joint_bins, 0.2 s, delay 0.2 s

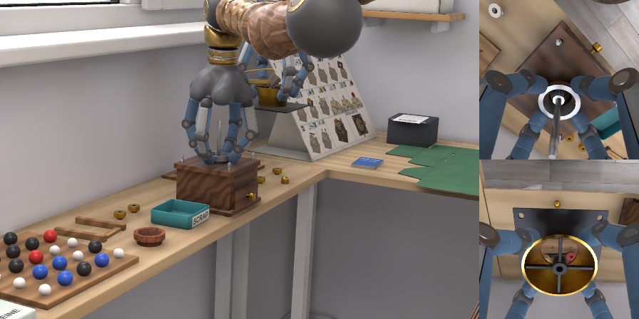R joints 48 74 -119 118 61 -74 39, 510 -154 209, 0 0 -100, 77 63 0, 74, tips 0 -46 179, 46 0 178, 0 48 178, -47 0 178. L joints 51 35 -99 101 34 -90 46, 550 75 109, 3 -5 -100, -99 13 -4, 47, tips 0 33 178, 33 0 178, 0 -33 178, -34 0 178. Torso joints 544. Camera 7 1529 461, 32 -92 -23, -94 -33 4

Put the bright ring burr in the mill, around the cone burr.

128 128 128 128 128 128 128 77 128 128 128 128 128 128 128 128 128 128 128 128 128 128 128 128 128 128 128 65 128 129 128 130 128 128 128 125 128 125 128 128 128
